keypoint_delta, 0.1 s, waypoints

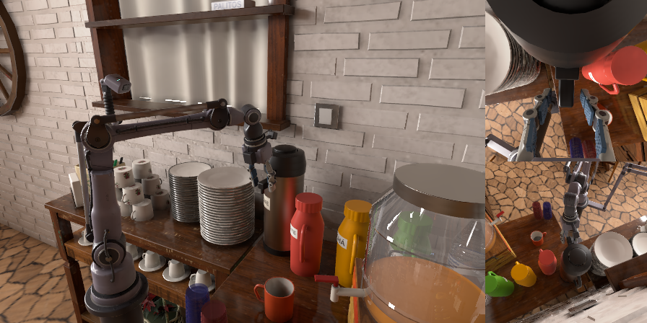R 60 399 913, 17 96 20, 76 0 -64, 53. Camera 1541, 0 34 94, 100 1 0

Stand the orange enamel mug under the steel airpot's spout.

R500500501500500498500500498
